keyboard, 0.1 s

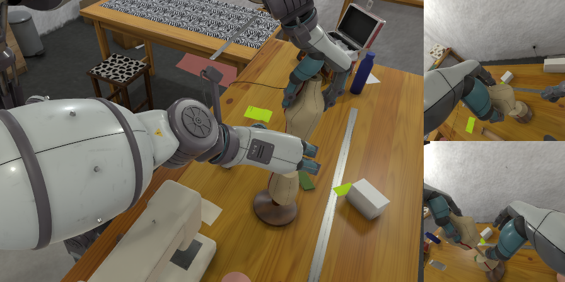R 152 439 434, 36 65 67, 88 0 -47, 64, tips 21 16 153, 30 100 154, 6 100 154. L 227 411 547, -9 100 -3, -98 -9 -18, 62, tips 19 -6 154, 31 -88 157, 5 -89 158. Base. Camera 1602, 2 70 71, 100 -3 0

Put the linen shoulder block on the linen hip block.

L> f6 x15
